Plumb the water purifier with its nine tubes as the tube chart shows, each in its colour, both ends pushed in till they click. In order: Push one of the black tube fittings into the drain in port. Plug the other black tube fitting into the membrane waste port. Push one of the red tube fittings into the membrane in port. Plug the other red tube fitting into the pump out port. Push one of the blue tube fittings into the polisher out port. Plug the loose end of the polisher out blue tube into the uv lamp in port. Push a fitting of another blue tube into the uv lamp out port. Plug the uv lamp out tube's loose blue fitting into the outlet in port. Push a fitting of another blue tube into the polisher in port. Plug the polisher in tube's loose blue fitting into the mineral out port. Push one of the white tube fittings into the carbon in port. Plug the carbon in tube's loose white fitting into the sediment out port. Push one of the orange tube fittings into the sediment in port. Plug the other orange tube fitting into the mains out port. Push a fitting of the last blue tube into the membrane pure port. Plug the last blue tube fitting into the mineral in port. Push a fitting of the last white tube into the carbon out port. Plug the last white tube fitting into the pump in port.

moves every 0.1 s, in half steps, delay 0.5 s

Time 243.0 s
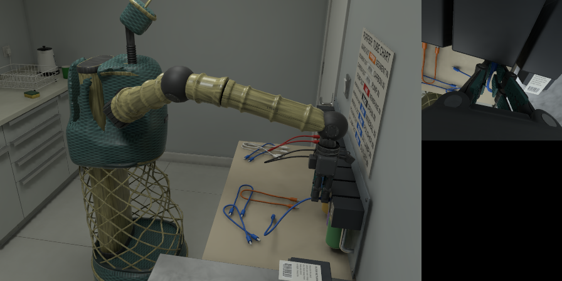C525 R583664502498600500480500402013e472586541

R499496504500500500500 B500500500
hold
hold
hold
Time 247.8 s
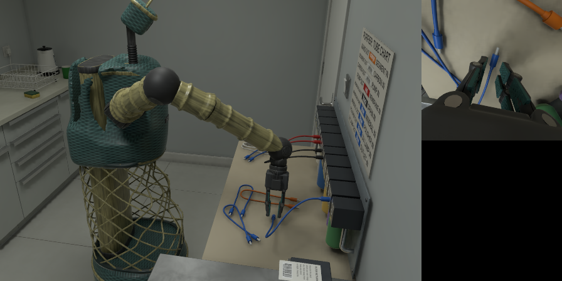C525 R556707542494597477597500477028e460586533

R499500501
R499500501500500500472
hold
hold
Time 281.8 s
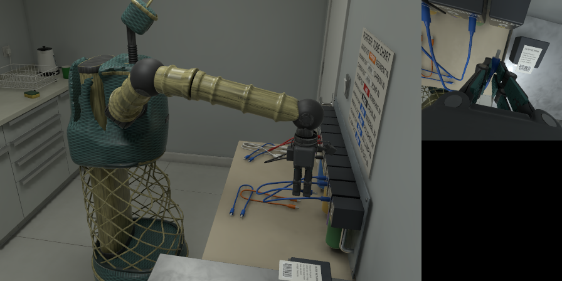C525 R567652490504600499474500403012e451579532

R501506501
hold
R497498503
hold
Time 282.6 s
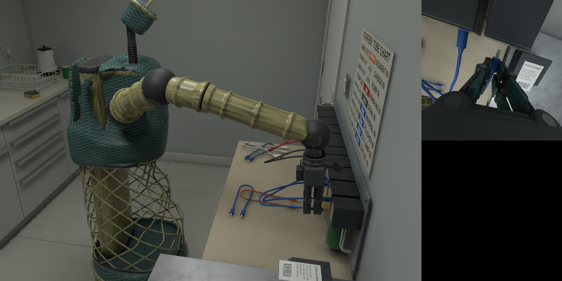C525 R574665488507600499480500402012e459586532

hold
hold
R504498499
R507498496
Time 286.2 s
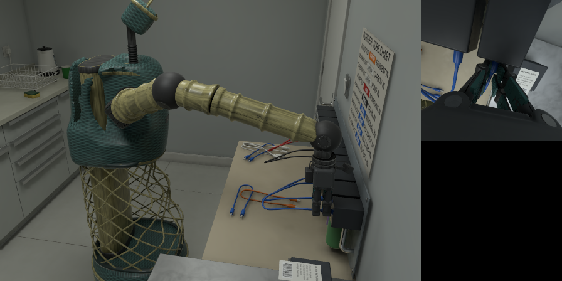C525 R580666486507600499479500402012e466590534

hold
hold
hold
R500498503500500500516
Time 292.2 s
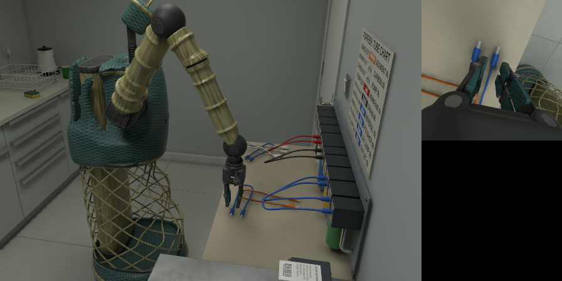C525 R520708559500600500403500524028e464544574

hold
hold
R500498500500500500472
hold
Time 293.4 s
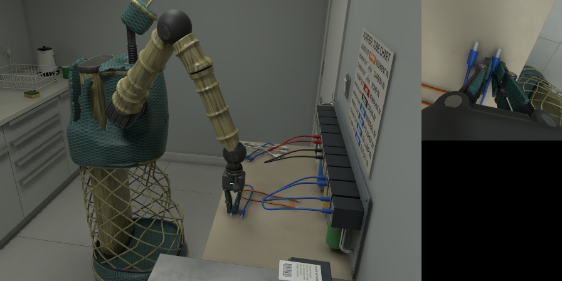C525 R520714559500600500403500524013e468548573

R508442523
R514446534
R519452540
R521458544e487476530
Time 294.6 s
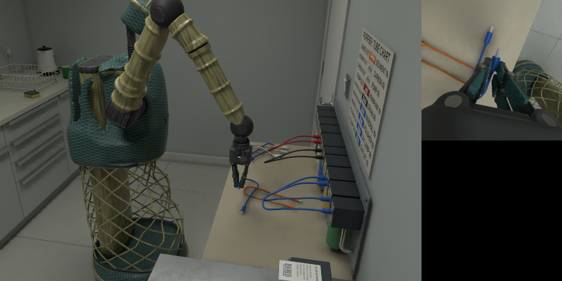C525 R529693577500600499403500524013e461535589

R528478560e504492533
R528470557e500490531
R525456548e487484530
R524440538e474480522
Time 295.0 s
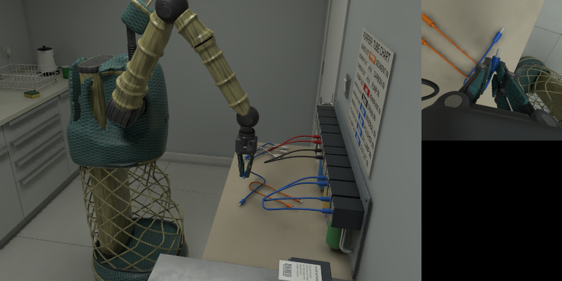C525 R534689589500600499403500524013e464534597

R518426524e460478514
R514418514e453476506
R513414507e453476504
R511414506e455478505
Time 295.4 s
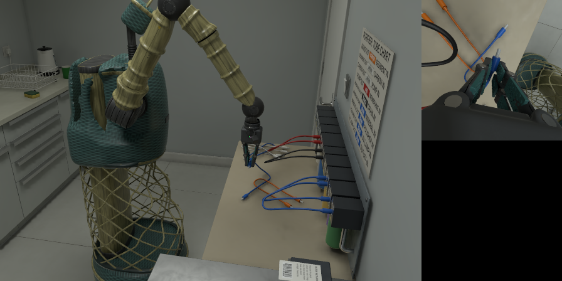C525 R540684602500600499403500524013e465532605

R511414506e458482505
R513414504e460484505
R514414506e465486507
R513416507e467488507
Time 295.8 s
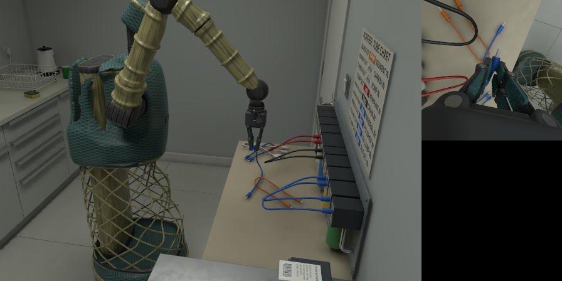C525 R544667607500600499403500524013e457527609

R511414506e469488508
R511414506e473490507
R511414506e476490507
R513418504e480492508
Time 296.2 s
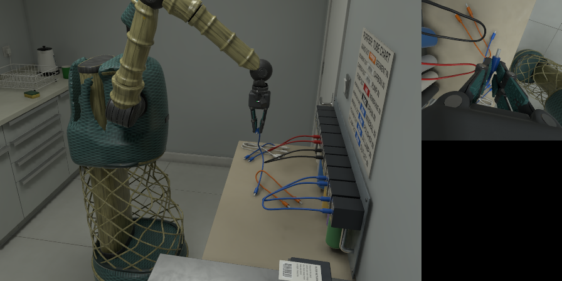C525 R547648608500600499403500524013e448522610

R511430506e484494507
R508444506e489498506
R504470501e494498503
Re497500500
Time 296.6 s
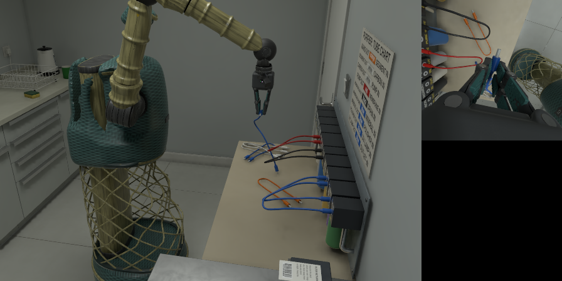C525 R549629609500600500403500523013e440520612

R500500500
hold
hold
hold
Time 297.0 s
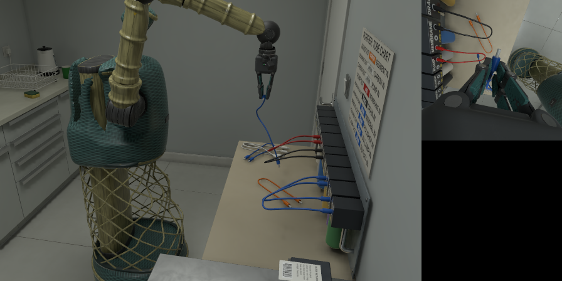C525 R551614610500600500403500523013e437518614

hold
hold
hold
hold
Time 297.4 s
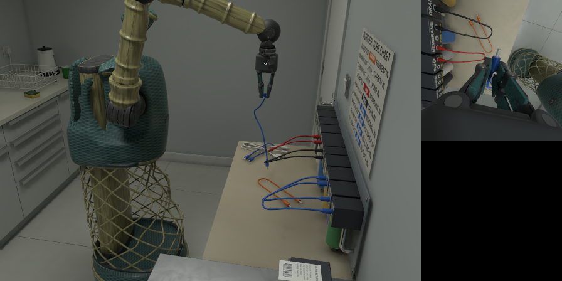C525 R551614610500600500403500523013e437519614

hold
hold
hold
hold
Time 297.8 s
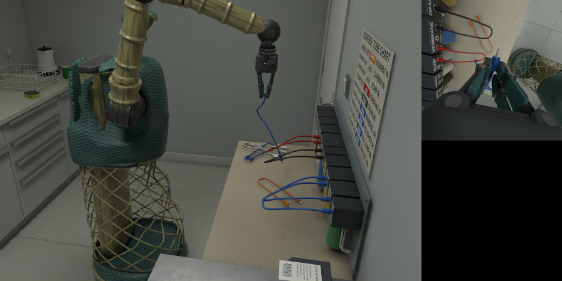C525 R551614610500600500403500523013e437518614

hold
hold
hold
hold
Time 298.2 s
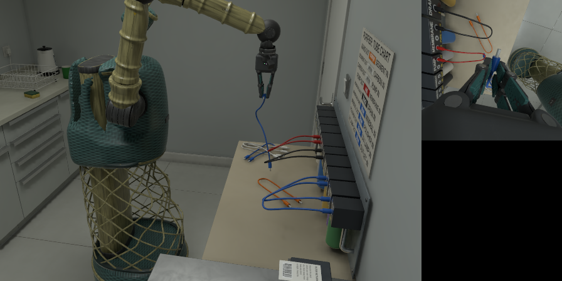C525 R551614610500600500403500523013e437518614

hold
hold
hold
hold
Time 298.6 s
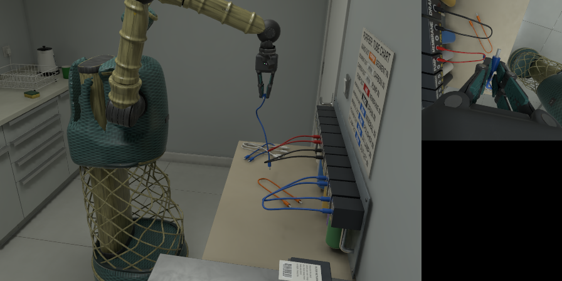C525 R551614610500600500403500523013e437518614

hold
hold
hold
hold
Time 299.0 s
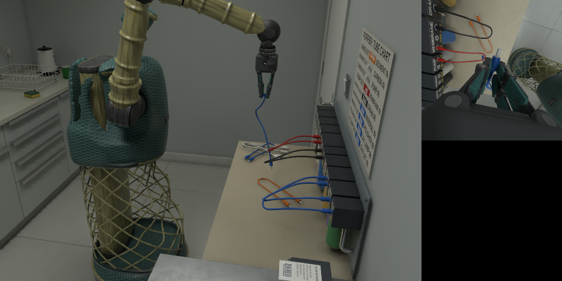C525 R551614610500600500403500523013e437518614

hold
hold
hold
hold
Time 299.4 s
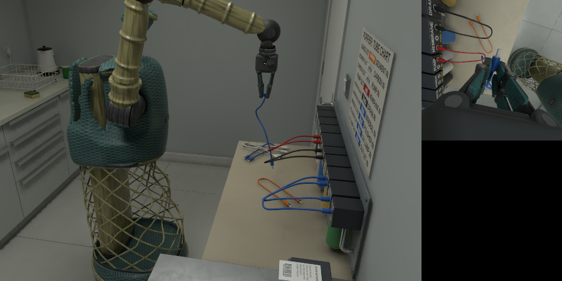C525 R551614610500600500403500523013e437518614

hold
hold
hold
hold
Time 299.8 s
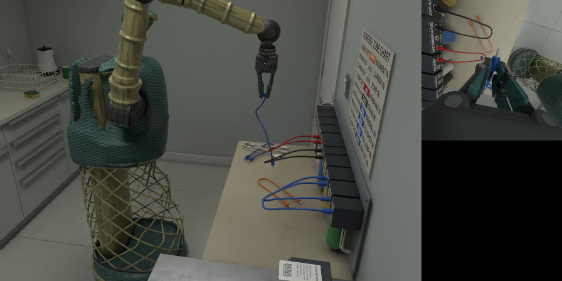C525 R551614610500600500403500523013e437518614

hold
hold
R500500497500498500500
R496502473500484500500
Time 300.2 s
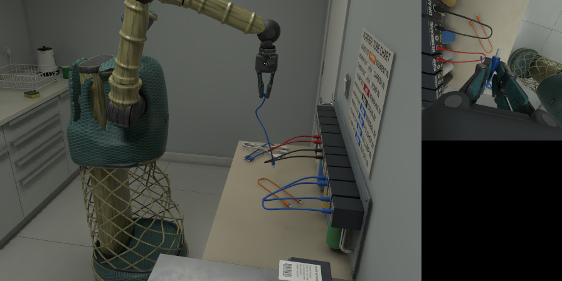C525 R551614610500600500403500523013e437518614

R491504445500466500500
R485508422500454500500e481518406
R486508411500446500500
R491506408500442500500
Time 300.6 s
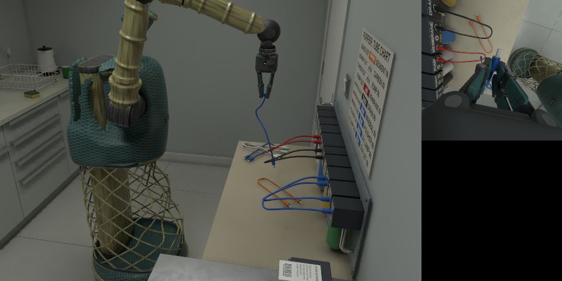C525 R551614610500600500403500523013e437518614

R495504409499442501500
R500504408499442501500e491540405
R504504407499442501500e493544407
R507504407499444501500e497546414
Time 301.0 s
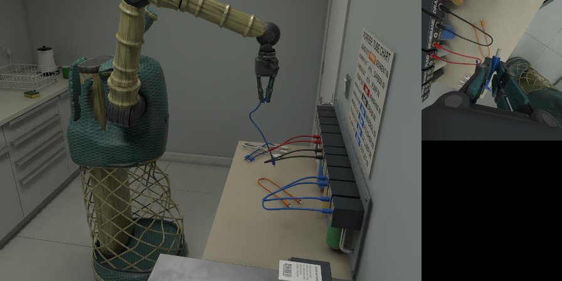C525 R549616594500600500400500490013e433522595

R511502408499444499500e500548422
R515500410499442499500e505550428
R518498410499442501500e511552434
R520500408499442501500e513552439
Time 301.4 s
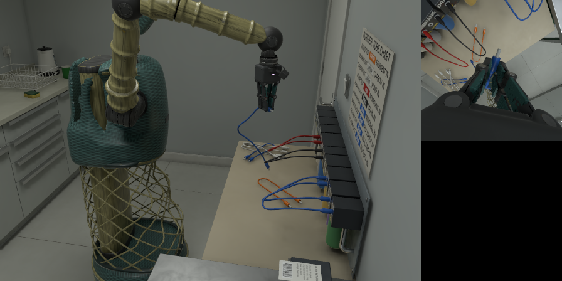C525 R549616576500600500412500453013e431528579

R519502411499444499500e513548448
R516500428499454499500e513540459
R511496448497466500500e512530472
R506498475497480500500e506516486
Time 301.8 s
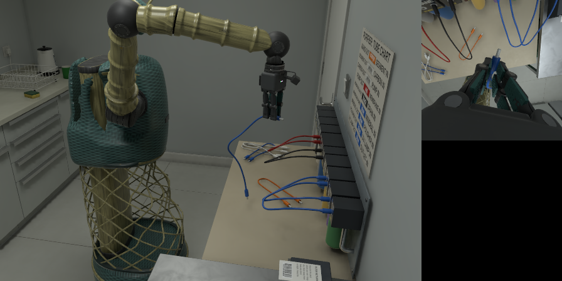C525 R551617555501600500440501420013e431539561

R502498493e503504497
hold
R500498503500500500500
hold
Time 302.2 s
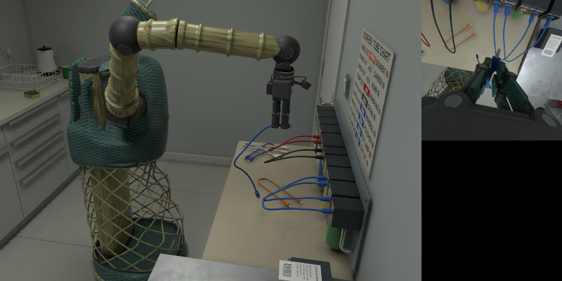C525 R555617536501600501475501403013e434550549

hold
hold
hold
hold
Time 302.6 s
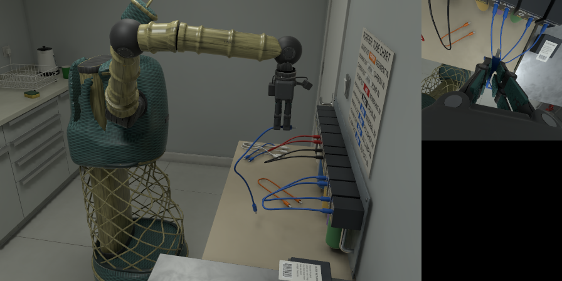C525 R555617534501600499480500402013e435552547

hold
hold
hold
hold
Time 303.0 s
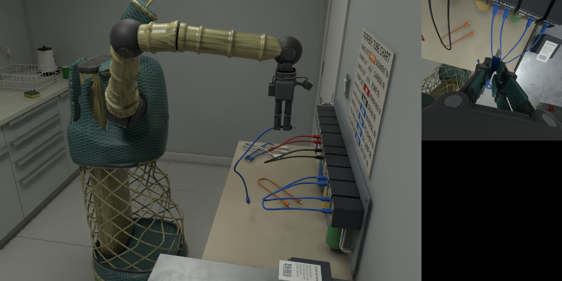C525 R556617534501600500480500402013e435552547

hold
hold
hold
hold
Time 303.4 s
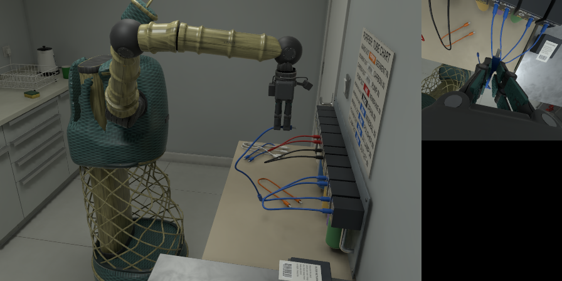C525 R556617534501600500480500402013e435552547

hold
hold
hold
hold
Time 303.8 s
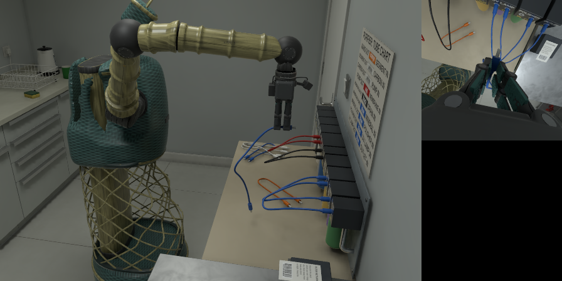C525 R556617534501600500480500402013e435552547

hold
R500522492
R499546482
R499562473
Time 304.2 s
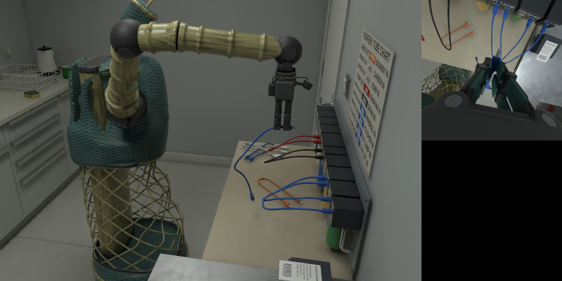C525 R556617534501600500480500402013e435552547

R500568469
R502570467e507530473
R507570468e513534473
R522564465
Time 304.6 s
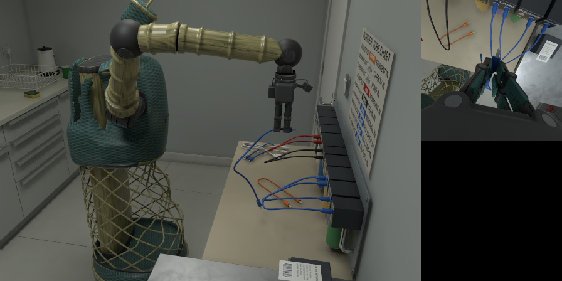C525 R556620533501600500480500402013e435553547

R541554462
R563542464
R574532467
R565534475e568536506
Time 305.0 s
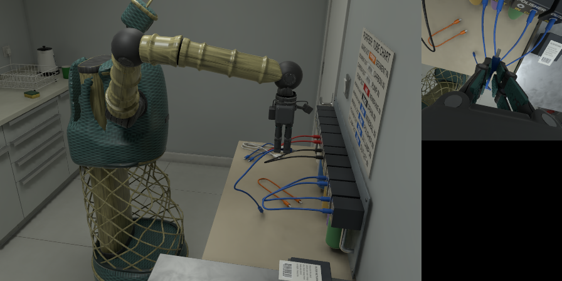C525 R556636526501600500480500402013e437558542

R548540484
R533546490
R524548496
R517546500
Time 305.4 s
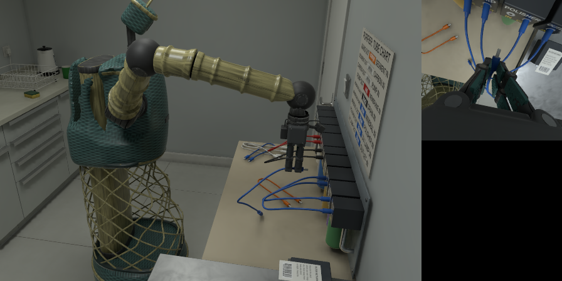C525 R566647517500600500480500402013e448565540

R513540502
R507522502
hold
hold
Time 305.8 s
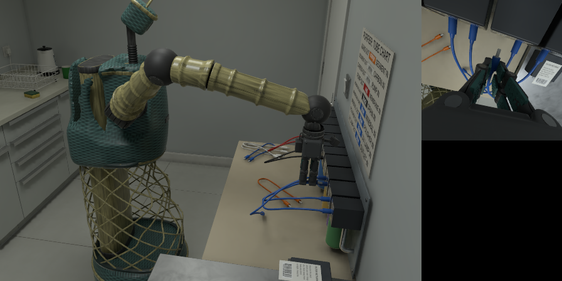C525 R577659513501600500480500402013e462574541

hold
hold
hold
hold
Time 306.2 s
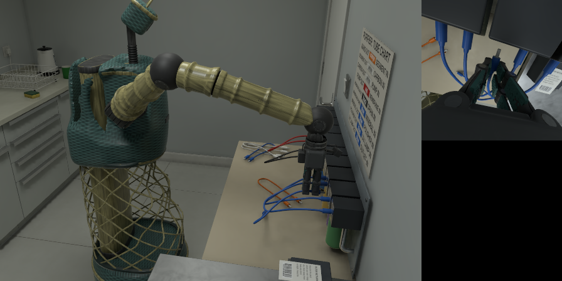C525 R579665513501600500480500402013e465576541

R506498500
R511498497
R514498497
R513498499
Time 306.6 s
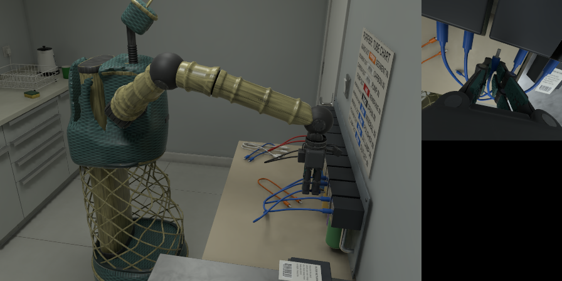C525 R579664513501600500480500402013e464576541

R511498500
R513498499
R517498497
R524498496
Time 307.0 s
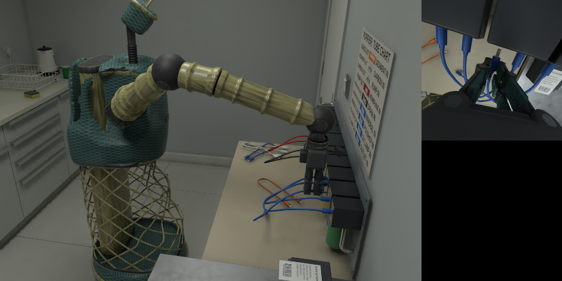C525 R581664512501600500480500402013e467577542

R531498495
R535498493e524520505
R534500492e516514502
R523500495
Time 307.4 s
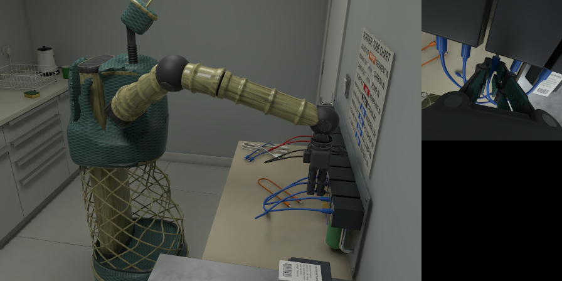C525 R583664512500600500480500402013e469578543

R507500499
R494500503
R491498503
R493498504
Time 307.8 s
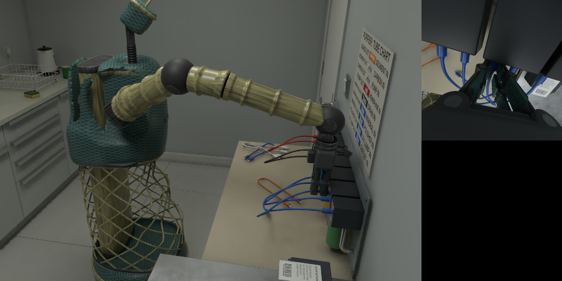C525 R585664512498600501481501402013e474582544

hold
R494498503
R497496503500500500500 B500500500
R497496503
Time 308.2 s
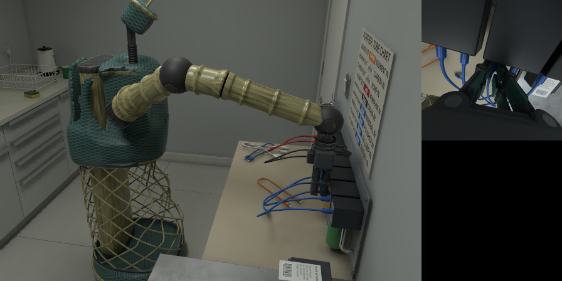C525 R585665512500600500480500402013e472580544

hold
hold
R499498501
hold
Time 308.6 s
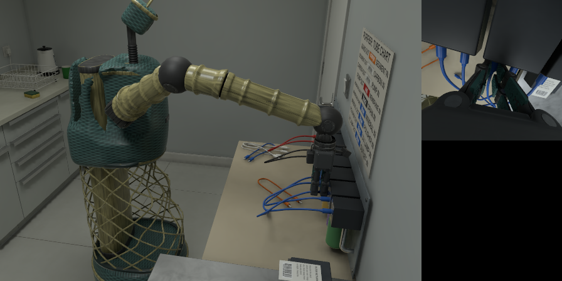C525 R585665512501600500480500402013e471579543

hold
hold
R499498501500500500516
hold
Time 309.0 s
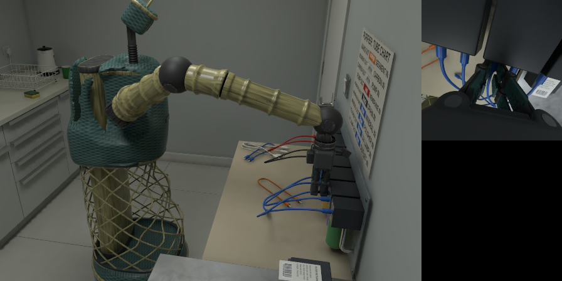C525 R585665512501600500480500402013e471579543

hold
hold
R500498503
R493480504
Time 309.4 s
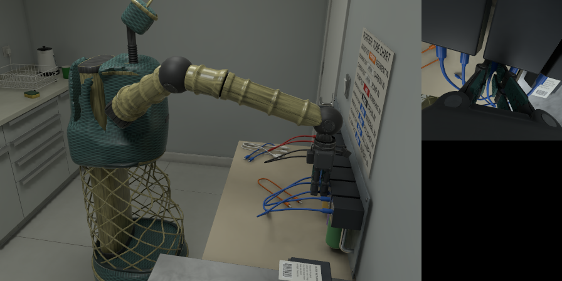C525 R585665512501600500480500402015e471579543

R483452505500498500515
R470436518500490503500
R457436539500480506500
R448454562501466510500e453464498
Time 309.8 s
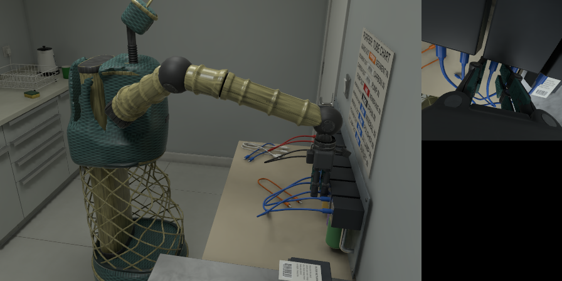C525 R585665512501600500480500402029e471579543

R442476578501454516500e458470497
R438492586500450517500e462470501
R437498590498448518500e465470504
R438504588496446518500e473476507
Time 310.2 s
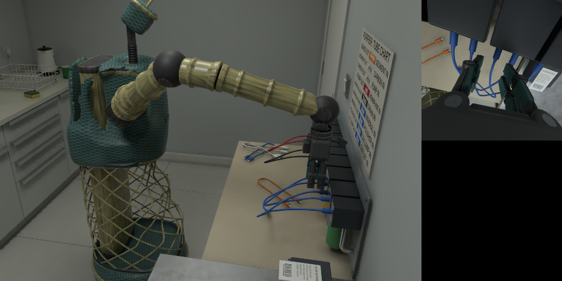C525 R580655514500600500485500401044e467575544

R445514581496446518500
R454532573494444517500
R464548560491444517500
R473566549490444515500e520502509
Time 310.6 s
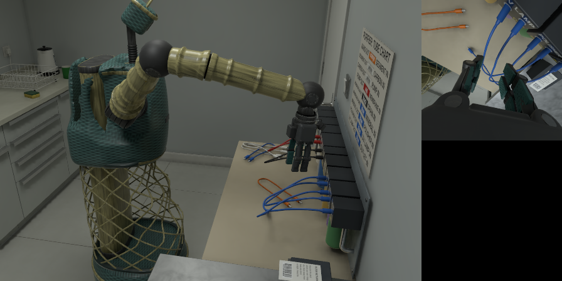C525 R566650534489599496524499403044e455565544

R485582539489444514500e531512506
R494594528489446511500e539516509
R501600521487448510500e547518510
R503602514487450507500e547522510
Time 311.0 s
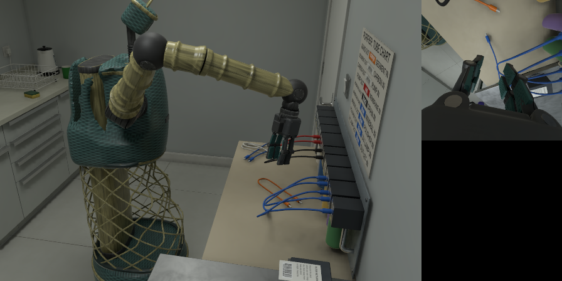C525 R556655548482597486558499418044e452562545

R503602509486450505500e544524510
R500588500490464504500e535526505
R497566491497484500500e523524495
R496540490e510516493
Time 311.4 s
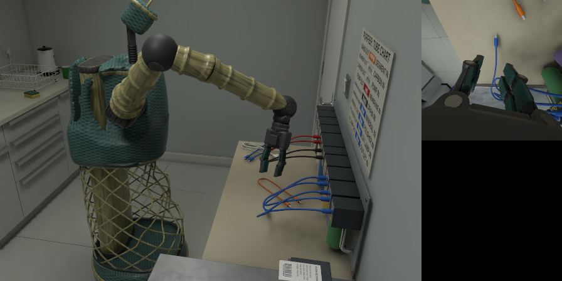C525 R553676556482593467588500453044e461564548

Re503508494
hold
hold
R500500500
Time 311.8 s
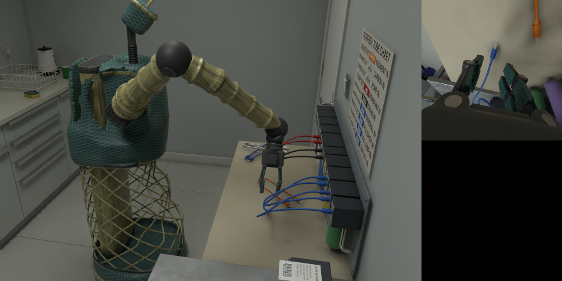C525 R554696556490590457597501478044e469570549

hold
R499504499500500500484
R496520490503500500500
R493534482504502499500
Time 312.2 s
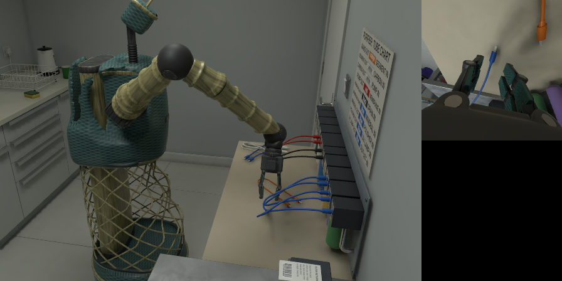C525 R553698555490590457598500478044e470570549

R493536479
R496530482503500500500e499522484
R499522490e500520486
R497520491
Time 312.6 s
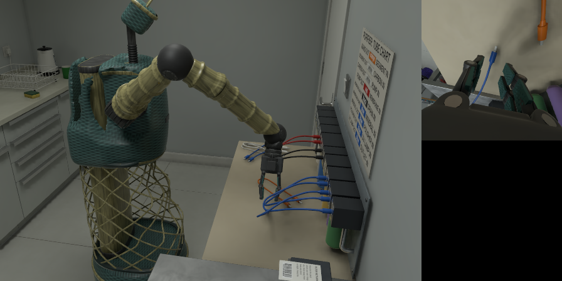C525 R553699554490590458598500478027e470572548

R497520491
R497518494
R500508497
hold
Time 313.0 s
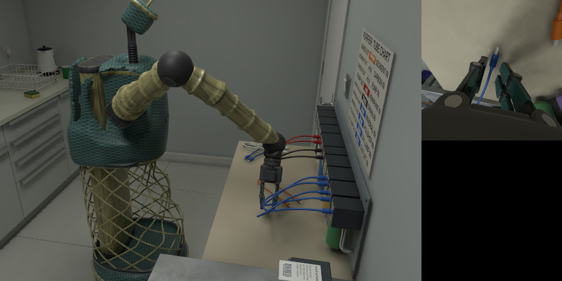C525 R552706550490591460597501477028e470575545

hold
R499500501500500500472
hold
hold
